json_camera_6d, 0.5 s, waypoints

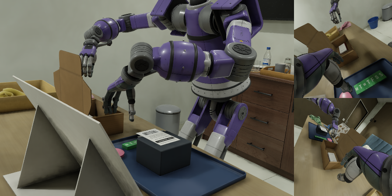R -255 -107 1371, -5 100 0, -4 0 -100, 30, tips 15 25 124, 21 69 125, 4 69 126, -12 70 122. L -82 50 1011, -4 97 25, 67 21 -71, 83, tips 15 2 124, 21 -96 125, 4 -96 125, -12 -97 122. Base. Camera 417, 4 -97 -25
{"right": {"position": [-0.255, -0.107, 1.371], "rotation": [0.998, 0.054, -0.036, -0.037, 0.002, -0.999], "gripper": 0.030, "thumb": [0.015, 0.025, 0.124], "index": [0.021, 0.069, 0.125], "middle": [0.004, 0.069, 0.126], "ring": [-0.012, 0.070, 0.122]}, "left": {"position": [-0.082, 0.050, 1.011], "rotation": [0.743, -0.135, 0.656, 0.668, 0.213, -0.713], "gripper": 0.083, "thumb": [0.015, 0.002, 0.124], "index": [0.021, -0.096, 0.125], "middle": [0.004, -0.096, 0.125], "ring": [-0.012, -0.097, 0.122]}, "base": [0.000, 0.000, 0.000]}

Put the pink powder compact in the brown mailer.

{"right": {"position": [-0.256, -0.106, 1.371], "rotation": [0.998, 0.053, -0.037, -0.037, 0.003, -0.999], "gripper": 0.030, "thumb": [0.015, 0.024, 0.124], "index": [0.021, 0.069, 0.125], "middle": [0.004, 0.069, 0.126], "ring": [-0.013, 0.070, 0.122]}, "left": {"position": [-0.093, 0.068, 0.930], "rotation": [0.698, -0.153, 0.699, 0.715, 0.201, -0.670], "gripper": 0.084, "thumb": [0.015, 0.003, 0.124], "index": [0.021, -0.096, 0.125], "middle": [0.004, -0.097, 0.125], "ring": [-0.012, -0.098, 0.122]}, "base": [0.000, 0.000, 0.000]}
